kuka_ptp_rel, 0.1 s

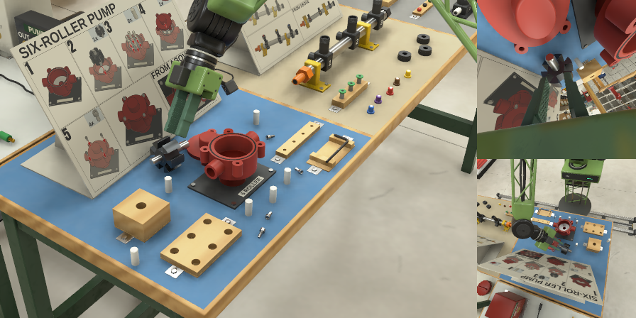R joints 5 45 95 48 58 -109, 899 82 61, -5 64 -77, -94 23 25, 27. Torso joints 586. Camera 179 902 795, 46 -66 -59, -82 -58 1

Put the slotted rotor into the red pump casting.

PTP_REL {A1 -1.82, A2 -1.25, A3 0.28, A4 -6.06, A5 -3.65, A6 5.39}
